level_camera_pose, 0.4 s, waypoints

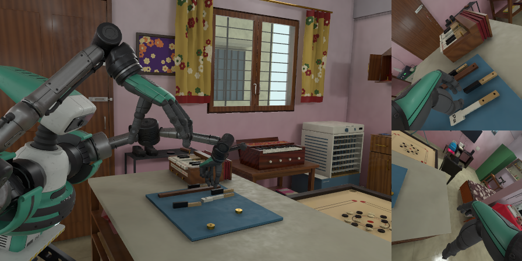R -75 108 645, 0 100 0, 100 0 -7, 96, tips 15 -12 123, 21 106 124, 4 106 125, -13 107 122, -28 104 102. L 79 399 1274, 1 100 1, 51 1 -86, 18, tips 15 -30 125, 23 -64 126, 7 -64 126, -10 -41 66, -21 -39 59. Base. Camera 466, 0 13 99, 100 -2 0
R481527411500600500600500493096t500500500i500500500m500500500r500500500l500500500 L520600569501600501551501414018t500500500i500500500m500500500r500500500l500500500 B500500500

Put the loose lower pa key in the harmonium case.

L522602560501600500551500414020i501499500m500501500 B501499500
